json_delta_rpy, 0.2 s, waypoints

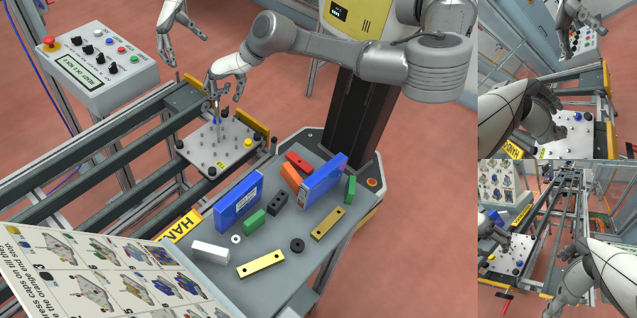R 564 -229 173, -26 46 -85, 96 -1 -29, 104, tips 9 -10 133, 25 112 135, 7 113 135, -11 113 131. L 585 -30 143, 3 3 -100, -70 71 0, 32, tips 15 -26 134, 26 -74 135, 7 -74 135, -11 -44 70. Base. Camera 1049 573 815, -41 -48 -78, -77 64 0

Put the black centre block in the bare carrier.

{"right": {"position": {"x": 0.1, "y": -0.8, "z": -0.3}, "rotation": {"roll": -0.2, "pitch": -0.4, "yaw": -0.2}}, "left": {"position": {"x": -13.1, "y": 36.9, "z": 35.8}, "rotation": {"roll": 2.1, "pitch": -1.8, "yaw": 16.6}, "thumb": {"thumb_x": 0.0, "thumb_y": -0.1, "thumb_z": -0.1}, "index": {"index_x": 0.1, "index_y": -0.2, "index_z": -0.2}, "middle": {"middle_x": 0.0, "middle_y": -0.1, "middle_z": 0.0}, "ring": {"ring_x": 0.0, "ring_y": 0.0, "ring_z": 0.4}}, "base": {"forward": 0.0, "left": -0.6, "turn_left": 0.0}}
